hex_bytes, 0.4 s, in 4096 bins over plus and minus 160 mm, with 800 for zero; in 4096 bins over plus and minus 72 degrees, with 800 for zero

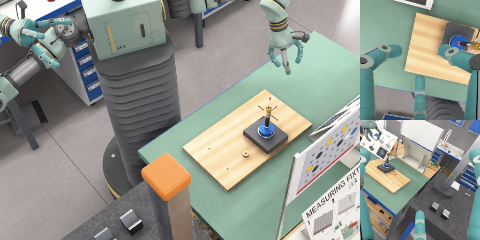R -454 887 1086, 92 7 -38, -39 17 -91, 142, tips 0 -82 147, 71 41 147, -71 41 147. L 301 1103 1152, 26 94 -21, -15 -17 -97, 60, tips 0 38 147, 33 -19 147, -33 -19 147. Base. Camera 1370, -5 77 64, 100 7 0

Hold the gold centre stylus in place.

done
